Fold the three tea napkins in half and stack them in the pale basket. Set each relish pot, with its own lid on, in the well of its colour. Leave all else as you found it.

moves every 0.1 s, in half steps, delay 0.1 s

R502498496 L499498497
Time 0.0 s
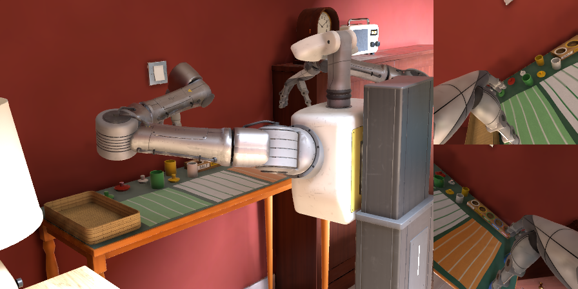C514 R571589737500600500426500567104t509490633i525612635m507613635r489613631e673570706 L456596647500600500574500433104t509510633i525388635m506387635r489387631e436568552

R502494496 L500494496
R499482497e498478499 L502484496e499486502
R499466497e498462499 L501468498e499472502
R500454496e498452499 L501454498e501462503
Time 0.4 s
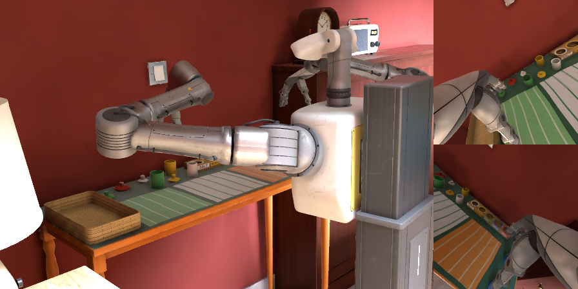C514 R571586737500600500426500567104t509490633i525612635m507613635r489613631e673569706 L456594647500600500574500433104t509510633i525388635m506387635r489387631e436567552

R502454496e498456499 L500454496e501462503
R502458496e498458499 L500458496e499464502
R502460496e500456500 L499462497e499464502
R499460497e500454500 L501460498e499462502
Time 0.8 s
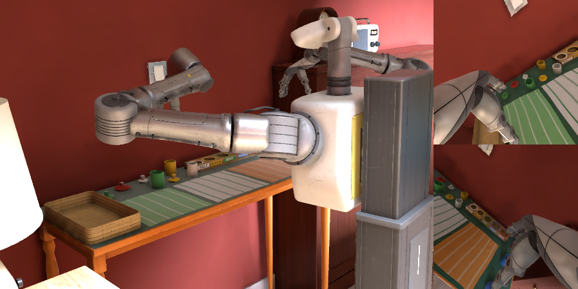C514 R571577737500600500425500567104t509490633i525612635m507613635r489613631e672561706 L456584647500600500574500433104t509510633i525388635m506387635r489387631e436558552

R499458497e498454499 L501460498e499462502
R502462496e498458499 L500462496e500466500
R502462496e500460500 L500462496e500466500
R500460496e500456500 L500460496e499464502
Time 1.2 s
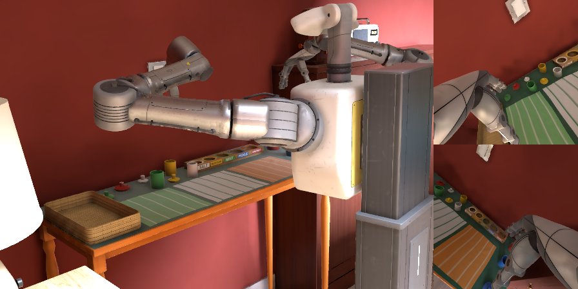C514 R572569737500600500426500567104t509490633i525612635m507613635r489613631e672552706 L456576647500600500574500433104t509510633i525388635m506387635r489387631e436550552

R500456496e498452499 L501458498e499460502
R502460496e500458500 L501462498e499464502
R502466496e500460500 L499466497e499466502
R499476497e500466500 L500476496e498474499
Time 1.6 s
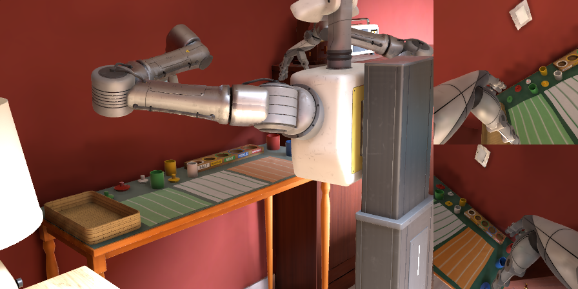C514 R572561737500600500426500567104t509490633i525612635m507613635r489613631e672544706 L456568647500600500574500433104t509510633i525388635m506387635r489387631e436542552

R499488497e500480500
hold
hold
hold
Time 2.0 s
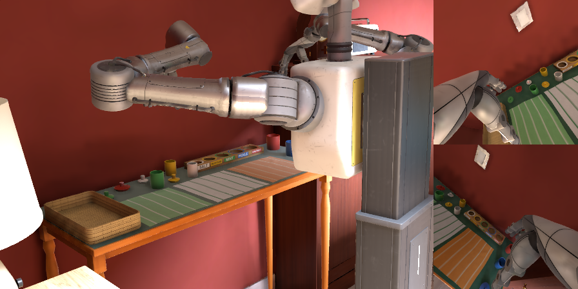C514 R571559737500600500426500567104t509490633i525612635m507613635r489613631e673540706 L456566647500600500574500433104t509510633i525388635m506387635r489387631e436538552

hold
B501499499
B506491493
B514478484
B522465475
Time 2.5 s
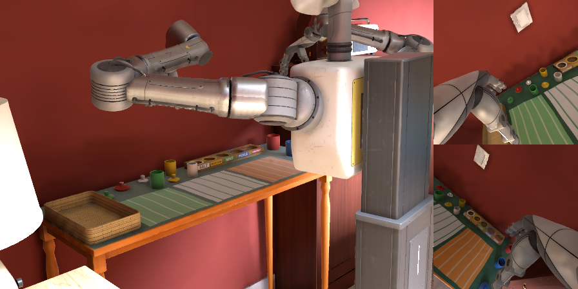C514 R572558738500600500426500567104t509490633i525612635m507613635r489613631e674540707 L457566648500600500574500433104t509510633i525388635m506387635r489387631e436538554

B526459471
B525460471
B520469477
B511483487
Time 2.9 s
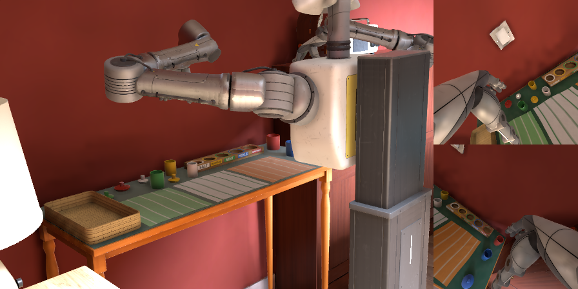C514 R589560759500600499432501573104t509490633i525612635m507613635r489613631e687540718 L467567680500600499568499427104t509510633i525388635m506387635r489387631e438538585

L495494479
hold
hold
hold
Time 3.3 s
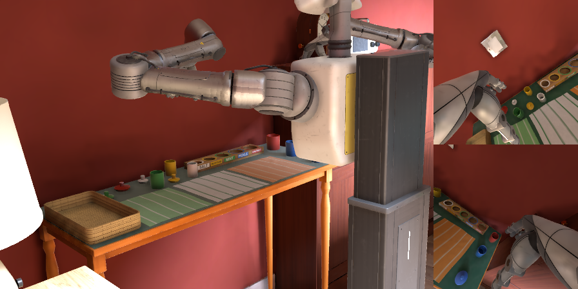C514 R594558761500600500433500574104t509490633i525612635m507613635r489613631e691540721 L469566684500600500567500426104t509510633i525388635m506387635r489387631e439538592

hold
hold
hold
hold
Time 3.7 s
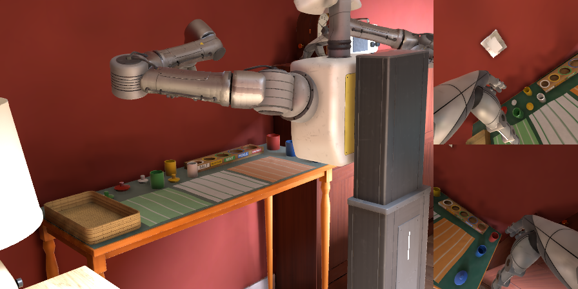C514 R594559763500600499433500575104t509490633i525612635m507613635r489613631e691540721 L470566686500600499567500425104t509510633i525388635m506387635r489387631e439538594

hold
R499500497 L503500499
R496510494500494500500t500501500i500499500m500499500r500499500 L509508509500506500500t500499500i500501500m500501500r500501500
R492520485500486500500m500498500r500498500 L519518516500514500500m500502500r500502500
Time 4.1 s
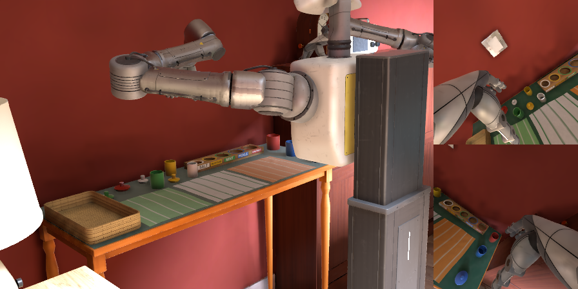C514 R594559762500600500433500574104t509490633i525612635m507613635r489613631e691540721 L470566685500600500567500426104t509510633i525388635m506387635r489387631e439538593

R485532477500478500500t500504501i500498501r500497500 L529532526500522500500t500496501i500502501r500503500
R480544472500472500500t500510502i500494501m500496500r500496500 L539540538500528500500t500490502i500506501m500504500r500504500
R476554468500468500500t500503500i500496500m500497500r500498500 L546548546500532500500t500497500i500504500m500503500r500502500
R473558464500466500500t500504500i500498500m500499500r500496500 L551554550503536499500t500496500i500502500m500501500r500504500
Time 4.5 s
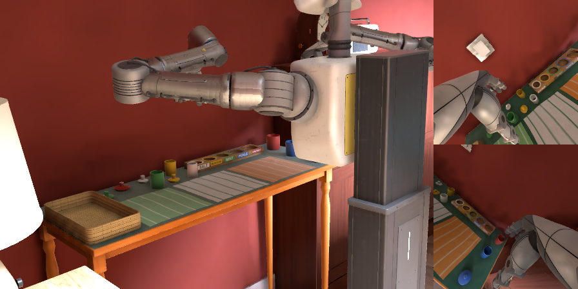C514 R591566759501600500423500564099t509494634i525609636m506610635r489610631e692545721 L476573692500600499555499416099t509506634i525391636m506390635r489390631e440543599

R472560461499462502500t500514501i500493501m500496500 L553556549503538499500t500486501i500507501m500504500
R472560461499462502500t500500499i500498500m500497500 L553556549503538499500t500500499i500502500m500503500
R474560462499462502500t500499499i500497499m500495500r500497500 L554556552501538498500t500501499i500503499m500505500r500504500
R474560462500462500500t499501500i500500499m500498500r500495500 L554556552501538498500t499498500i500501500r500506500
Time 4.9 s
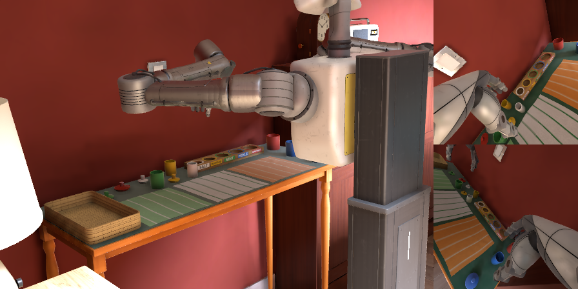C514 R585579751501600500409501541083t511505635i525602636m506606635r489606631e692550722 L487584703500600499530500405083t511495635i525398636m506394635r489394631e442552608

R472562461500462500500t500518500i500491501m500494500r500495500 L553556551503538499500t501480500i500510501m500507500e520536544
R472560463499464502500t500502500i500498500m500498500r500498500 L553556551503536499500t500498500i500502500m500502500r500501500
R472560463499464502500t500498499i500497500m500495500r500497500 L553556551503536499500t500503499i500501499m500504500r500503500
R473560464499462502500t499502500i500497500r500495500 L554556552503538499500t499507499i500500499m500504500r500504500
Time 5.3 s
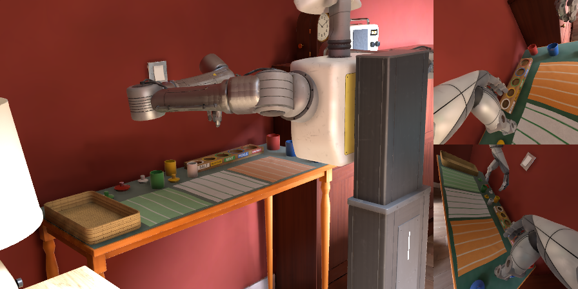C514 R579593744501600500401501514072t512511635i525597636m506601635r489601631e690553724 L498597715500600499503499400070t512488635i525404636m506400635r489399631e446560619

R474560462499462502500t501517499i499490500m500494500 L553554551503538499500i500499500m500501500r500505500
R472562461500464500500t500500499i500499500m500498500r500498500 L553554551501538498500t500490500i500504500m500502500r500505500
R472560463502464501500t499496499i500499499m500496500r500497500 L553554551500538500500t500499500i500502500r500501500
R472560463499462502500t499501500i500499500r500494500 L553556551503538499500t500498500i500504500m500505500r500503500
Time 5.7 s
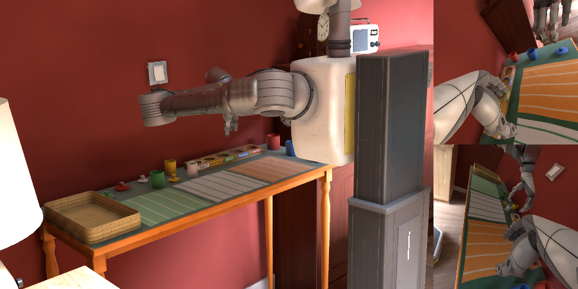C514 R573606737501600500401501486061t513516634i524591636m506596635r489597631e684564729 L510609727500600499475499403075t511493634i525402636m506402635r489404631e453567629

R474560462499462502500t501512500i500493500m500496500r500495500 L554554552503536499500t500499500i500505500m500505500r500504500
R474560462500464500500t500502500i500499500m500498500r500499500 L554554552503536499500t501496500m500505500r500505500
R473560464500464500500t500498500i501498500m500495500r500497500 L554554552503538499500i500504500m500505500r500504500
R472558463500464500500t500501500i500498500m500498500r500495500 L551554550503538499500t500496500m500502500r500504500
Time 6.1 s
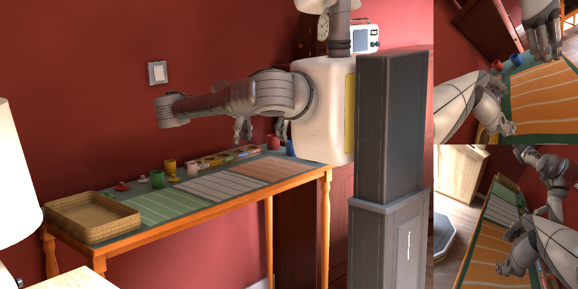C514 R568620729500600500409500459056t513518634i524589636m506593635r489592631e676577732 L521621739500600499449499414065t512489634i525409636m506407635r489409631e463571641

R476552468500468500500t501512499i500493500m500497500 L545546545502532501500t501485498i500509499m500505499
R480542472500474500500t500501500i500498500m500498500r500499500 L537536537500526500500t500499500i500502500m500502500r500502500
R486530479500480500500t500499500i500499500m500499500r500499500 L529526526501520498500t500498500i500502500m500502500r500502500
R488520483502486501500t499494500m500497500 L521518517503514499500t499505501m500502501
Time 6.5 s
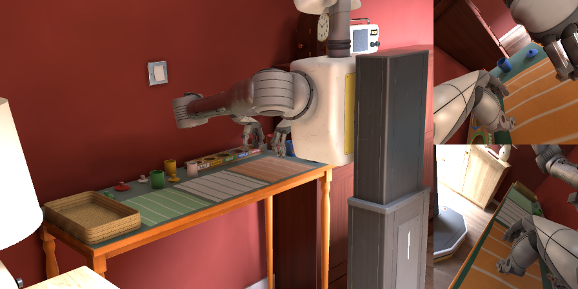C514 R562632723501600500421500439049t514522634i525585636m506589635r489587631e667587734 L531632749500600499430499429049t514479633i525415635m506412635r489412631e476574653

R494508490502492501500m500497500 L510508507i500501500m500502500
hold
hold
hold
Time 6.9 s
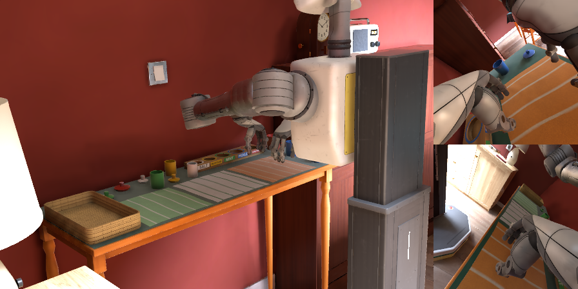C514 R561635721500600500426501433053t513516634i525586636m506586635r489587631e664590735 L534635752500600500425500433054t513484634i525414635m506414635r489414631e481576655

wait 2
L498496495
hold
R500496496
L502498496
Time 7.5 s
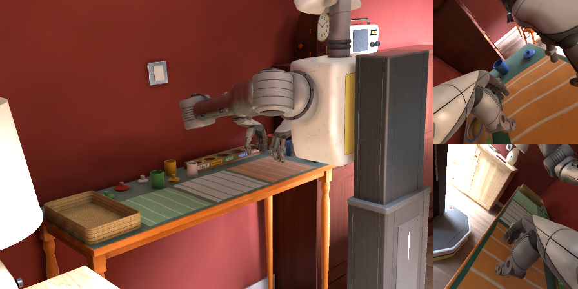C514 R561634721500600500425500433053t513516634i525586636m506586635r489587631e664590735 L533634752500600500426500433054t513484634i525414635m506414635r489414631e481576655

hold
R499506497 L502506496
R499520497499500502500 L501518498
R499530497 L503528499
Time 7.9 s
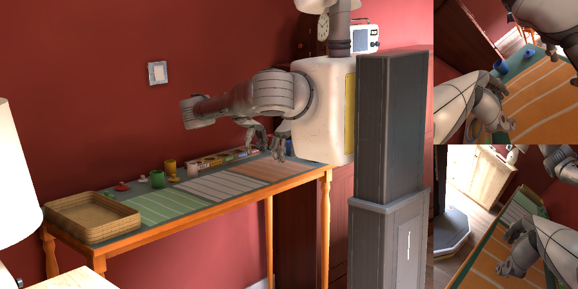C514 R561635721500600500425500433053t513516634i525586636m506586635r489587631e664590735 L534635751500600500426500433054t513484634i525414635m506414635r489414631e481576655

R500532496499500502500 L503532499501502498500
R500532496 L504532497
R498532495499502502500 L504530497503500499500e512514504
R497524496 L501524498
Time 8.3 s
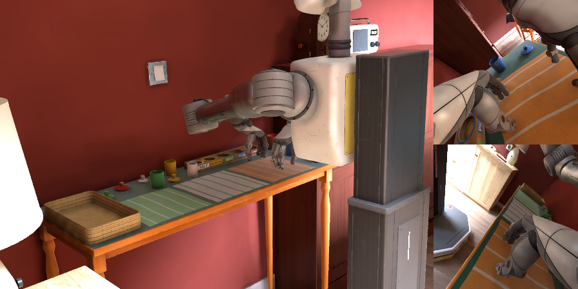C514 R561642721499600499426499433053t513516634i525586636m506586635r489587631e665594733 L534642752501600500425501434054t513484634i525414635m506414635r489414631e483580655

R500510496500500500500
hold
R501498498
L500498496
